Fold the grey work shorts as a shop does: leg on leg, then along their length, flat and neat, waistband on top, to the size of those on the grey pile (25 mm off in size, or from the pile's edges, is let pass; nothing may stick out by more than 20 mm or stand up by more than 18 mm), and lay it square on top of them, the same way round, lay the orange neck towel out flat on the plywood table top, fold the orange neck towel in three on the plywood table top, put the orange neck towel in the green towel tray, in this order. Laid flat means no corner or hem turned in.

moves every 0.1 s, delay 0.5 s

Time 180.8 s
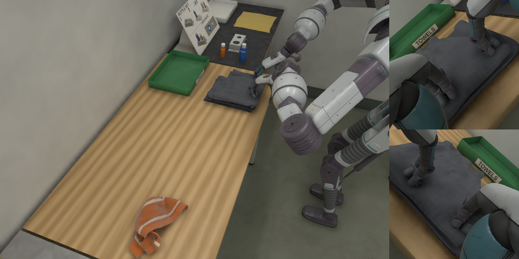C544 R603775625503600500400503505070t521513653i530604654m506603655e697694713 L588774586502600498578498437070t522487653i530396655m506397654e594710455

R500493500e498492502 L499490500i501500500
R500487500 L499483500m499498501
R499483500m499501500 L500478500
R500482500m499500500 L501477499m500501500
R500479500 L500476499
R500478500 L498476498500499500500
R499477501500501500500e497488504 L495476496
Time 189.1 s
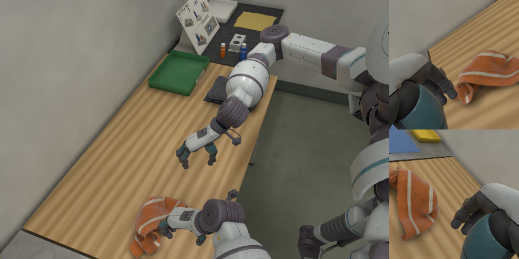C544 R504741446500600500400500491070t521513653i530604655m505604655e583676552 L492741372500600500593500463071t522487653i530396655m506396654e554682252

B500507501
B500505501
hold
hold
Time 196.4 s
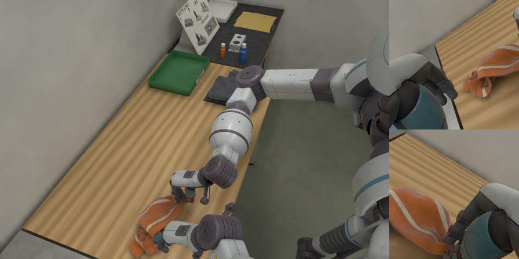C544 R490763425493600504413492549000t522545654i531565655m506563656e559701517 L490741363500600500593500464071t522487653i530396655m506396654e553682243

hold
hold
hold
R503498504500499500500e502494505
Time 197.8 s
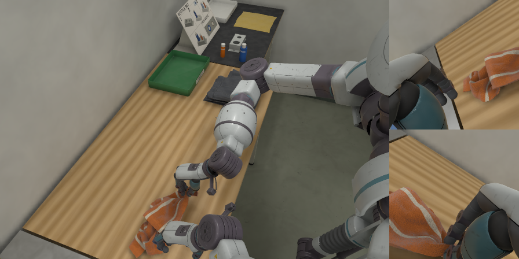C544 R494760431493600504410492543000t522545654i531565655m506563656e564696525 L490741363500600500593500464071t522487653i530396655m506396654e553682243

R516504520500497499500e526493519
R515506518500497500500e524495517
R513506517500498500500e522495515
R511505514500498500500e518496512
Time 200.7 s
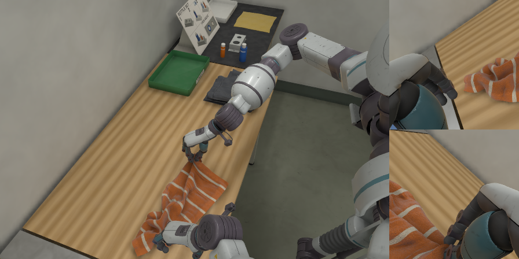C544 R499765477492600500400492502000t523546654i531565655m506563656e605676556 L490740363500600500593500464071t522487653i530396655m506396654e553682243

R495500511500497501500
R497500506500498501500
hold
hold
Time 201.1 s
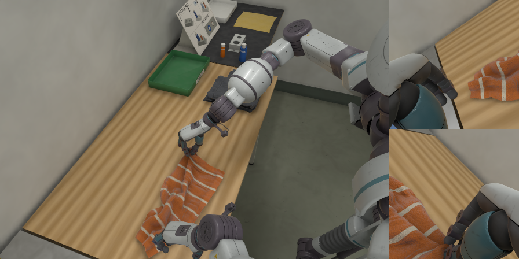C544 R495767486493600500401493492000t523546654i531565655m506563656e608672558 L490741363500600500593500464071t522487653i530396655m506396654e553682243

hold
hold
hold
R501501500
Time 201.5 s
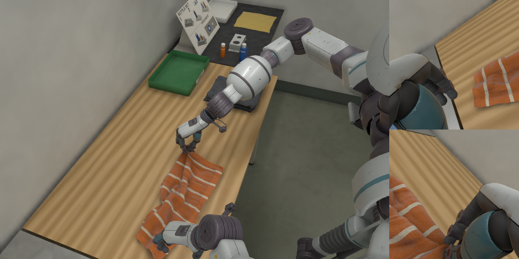C544 R493767490492600499401492488000t523546654i531565655m506563656e609671558 L490741363500600500593500464071t522487653i530396655m506396654e553682243

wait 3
R501503501500499499500t501523491i498486494m500493495
R502506502500497499500t500507496i499500498m499506498
R503509502500497500500t499489499i499515500m500520499
R503509503500497500500t499482500i499515499m500517500
R504509503500497500500t499480501i499520500m500517500
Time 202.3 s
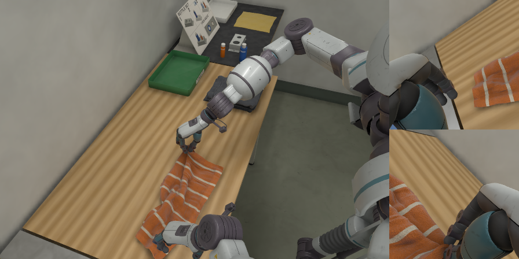C544 R493767490492600499401492488000t523546654i531565655m506563656e609671558 L490741363500600500593500464071t522487653i530396655m506396654e553682243

R503506502500497500500t500490500i500511500
R502504501
R500501500500499500500
hold
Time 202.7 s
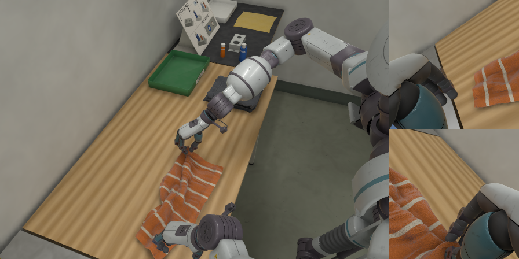C544 R494770491492600499401492485012t522542652i530574655m506576654e610671558 L490741363500600500593500464071t522487653i530396655m506396654e553682243

Rt500501500
hold
hold
R501494500500498500500 L498501502t500496500i500504500m500503500
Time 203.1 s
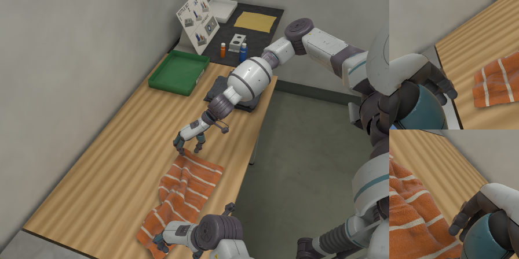C544 R495772492493600499402492481040t522528653i530588654m506588654e610672558 L490741363500600500593500464071t522487653i530396655m506396654e553682243

R502488501500495500500 L495503504500501500500t500493500i500507500m500507500
R503484502500494500500e503484503 L492504506500502501500t500490500i500510500m500510500
R505484501500493500500 L490505506t500489500i500510500m500511500
R506484500500493500500 L489507508501502501500t500501500i500501500m500501500
R508486500500492500500 L489508509501503501500t500493499i500505499m500502499
R509490500499490500500 L488510509501503501500t500501500i500502500m500502500
R511493499499488500500 L487510510501503501500t500497500i500504500m500505500
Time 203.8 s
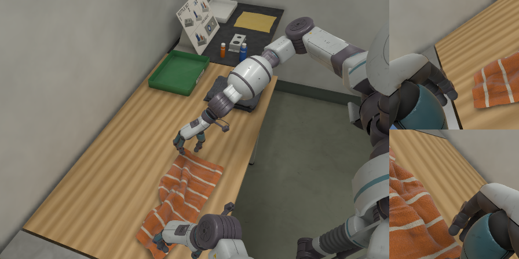C544 R496769492492600499403492477039t522529653i530588655m506588654e611668559 L489741364500600500593500463061t522483653i530402655m506401655e552683244

R516497498500486499500 L487513511500503501500t500497500i500502500m500504500
R520498497500484499500 L487513511500503501500t500492499i500505499
R523499495500483499500 L488514510501503502500t501480496i500512497m500505498
R525499494500482500500e507487502 L490515509501503502500t500501501i500500501m500501501
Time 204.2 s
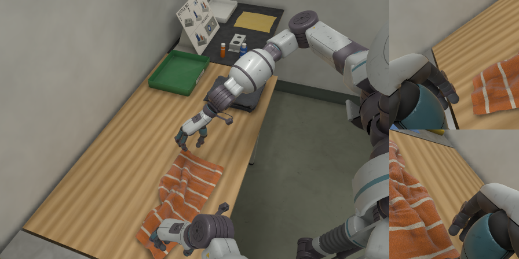C544 R499763492492600498406492466039t522529653i530588655m506588654e614663560 L484744367498600501592502460047t522475653i530409654m506407654e549687247

R527499493500482500500 L492516509501504502500t500500501i500500501m500502500
R526499494500482499500 L494516509501504501500t499509502i500494502m500498501
R523501493500483499500 L495517508501503501500i500497500
R520501493499484499500 L496518507501502501500
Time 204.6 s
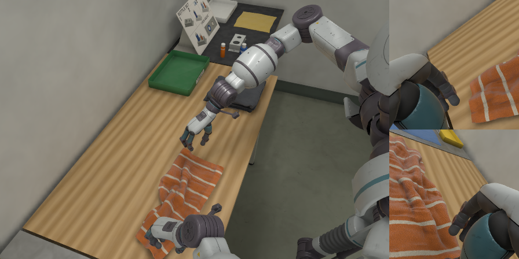C544 R504762491493600496414492450039t522529653i530588655m506588654e616658561 L480749371498600501590502456039t522472653i530412654m506412654e547690251

R517504492500487499500 L497518507501502501500e498506505
R514507492500489499500 L498517506500503501500
R511510490500490499500 L498516505500503502500
R509513491500490499500 L499517504501502501500
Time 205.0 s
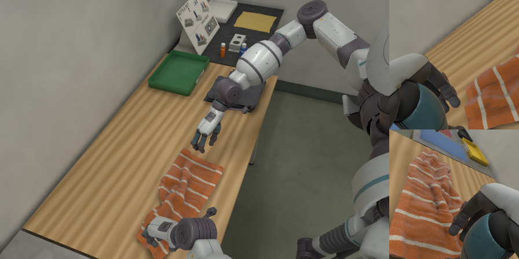C544 R516761488494600495431492428039t522529653i530588655m506588654e622656562 L476756375496600502587505451035t521469653i530414655m506413654e545695254

R508514491500491499500 L499515504501501501500
R507514492500492500500 L499513503500501501500
R505514492500493500500 L501510503500502500500
R504512492500494500500e490504498 L500507501
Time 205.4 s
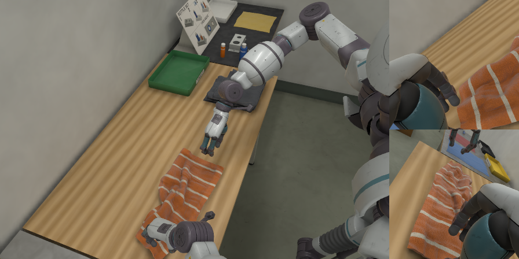C544 R523763485495600494445492417039t522529653i530588655m506588654e622658562 L475763378495600503585506448038t521471653i530412654m506412654e544698256

R503507495e492501498 L500505500
R501502498
hold
hold
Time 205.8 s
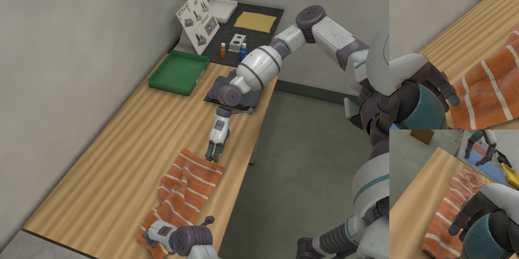C544 R526768482496600493455492411039t522529653i530588655m506588654e620660562 L474769379494600504584507447038t521471653i530412654m506412654e545701257

R499507497 L498506501
R497514494 L496513501
R496518494 L496518501
R496517496 L497517500
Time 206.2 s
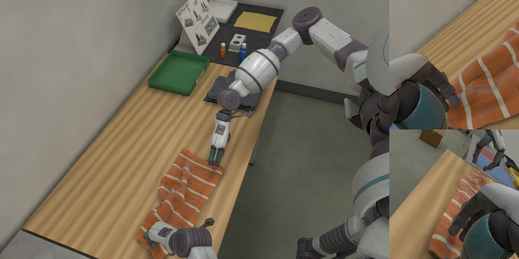C544 R527771480497600493459492409039t522529653i530588655m506588654e617661561 L474771380494600504584507446038t521471653i530412654m506412654e545701258

R499516497 L499516500
R500514498 L500514500
R501511500 L500511500
R500508501 L500509500
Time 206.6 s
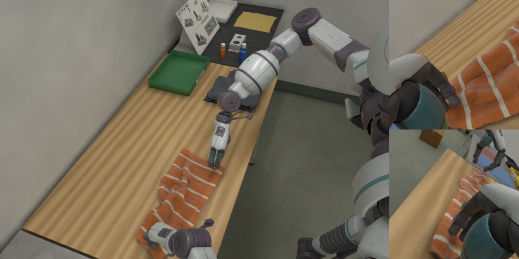C544 R526775478497600493459492409039t522529653i530588655m506588654e614664560 L474774380494600504584507446038t521471653i530412654m506412654e545703259

R500505500e497500499
Re496499499 L500502500
Rt499499501
hold
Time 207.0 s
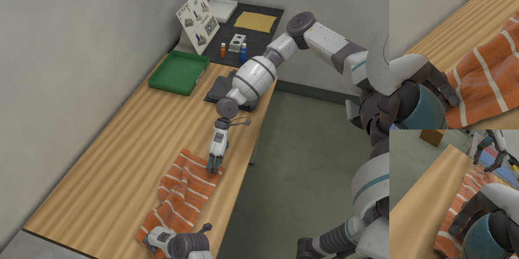C544 R526780477497600493459492409039t522529653i530588655m506588654e612666559 L473780380494600504584507446038t521471653i530412654m506412654e545706260

Rt499500501i500499500m500498500 Lt500498500i500501500m500502500
R499504499t499503500i500495500m500495500 L498501501t500495500i500504500m500505500
R499504497t499505500 L496502502
R498504495i500495500m500495500 L495502503t500495500i500504500m500505500
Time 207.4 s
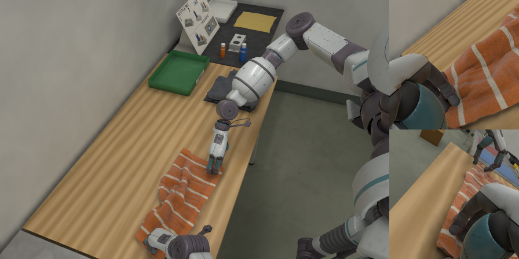C544 R526782477497600494459493409039t522529653i530588655m506588654e611666559 L473782380494600504584507446038t521471653i530412654m506412654e546707260

R497504494t500506500i500495500m500495500 L495502503t500496500i500504500m500505500
R497504494t500507499i500495500m500495500 L495502503t500496500i500504500m500505500
R498504495t500507499i500495500m500495500 L495502503501500501500t500495500i500504500m500505500
R498504495t500507499i500495500m500495500 L494502503t500494500i500504500m500505500
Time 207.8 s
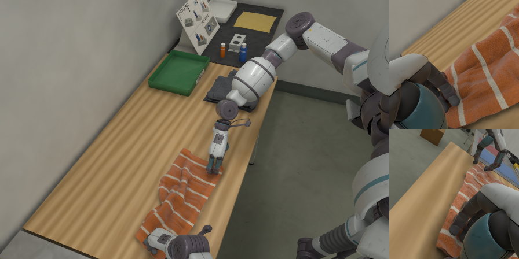C544 R525782477497600494459493409036t522529653i530585655m506585654e610666559 L473782380494600504584507446033t521469653i530415654m506416654e545707261

R498504495t500506500i500495500m500495500 L495502502t501494500i500504500m500505500
Rt500505500i500495500m500495500 L496502501t501493499i500504500m500505500
Rt500506500i500495500m500495500 Lt500493499i500504500m500505500
Rt500508499i500495500m500495500 Li500505500m500505500
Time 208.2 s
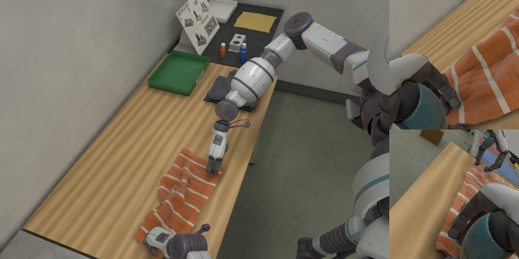C544 R525782476497600494459494409028t521531654i530579655m506579654e609666559 L472782381494600504584507446026t521467653i530419654m506421654e545707262

Rt500508499i500495500m500495500 Lt500496500i500505500m500505500
R500504499t500508500i500494500m500495500 Lt500496500i500505500m500506500
Rt500506500i500494500m500494500 Lt500495500i500505500m500506500
Rt500506499i500493499m500494499 Lt500494500i500505500m500504499
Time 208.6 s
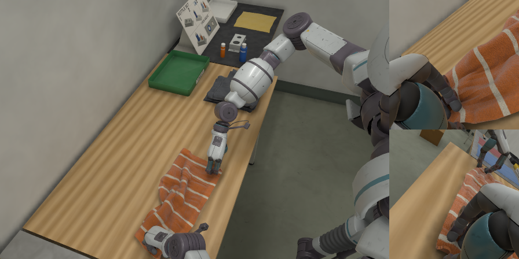C544 R524782474497600494459493409018t521534654i530572655m506572655e608666558 L470782382494600504584508446014t521460653i530425654m506428655e544708263

Rt500508499m500494499 L500502500t499494500i500506500m500501499
Lt499493499i500507499
Rt501504499m501498499 Lt499496499i500505499m500502499
Rt501513496i499490496m501496498 Lt501486496i499509497m501507498
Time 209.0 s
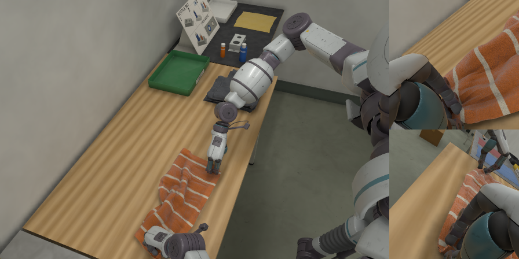C544 R524782474497600493459493409006t521541654i530567655m505567655e608666558 L470782382493600505584508446005t522457654i530430655m506432655e544708262

Rt502522493i499484494m501493497 Lt502478492i499514494m501510496
R500501500t503527490i499481492m501492496 L498499500t502472489i499518492m501511495e497496500
R499497501 L497495501
R498493502m500494497 L496491501
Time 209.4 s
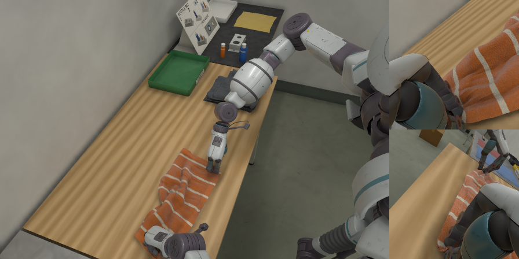C544 R524782474496600493459492409000t521543654i530564655m505562655e608666558 L470782382493600505584508446000t522454654i530434656m505433655e544708262

R498490502500501500500 L496489501i497513494
R498487503i494487494 L495487502
R497485503500501500500 L495485503
R496483503500502500500i495486494e503490502 L493484504
